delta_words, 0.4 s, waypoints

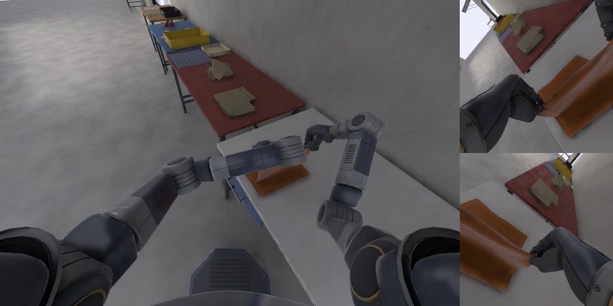R 356 525 456, 0 100 0, -44 0 90, 0, tips 14 37 125, 22 53 127, 2 51 126, -13 47 122, -27 49 109. L 140 506 356, 0 100 0, 22 0 -98, 0, tips 16 -36 124, 22 -50 126, 3 -47 125, -13 -47 122, -27 -49 109. Base. Head 0 52. Camera 1482, 0 79 62, 100 0 0

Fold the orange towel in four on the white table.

R right 11 up 11 near 28 tipaway 0t507544474i496472486m503489493r500500500l500500500 L right 10 up 10 near 30 cw 2t505461479i496525487m502512493r500500500l500500500 B500500500 E499500
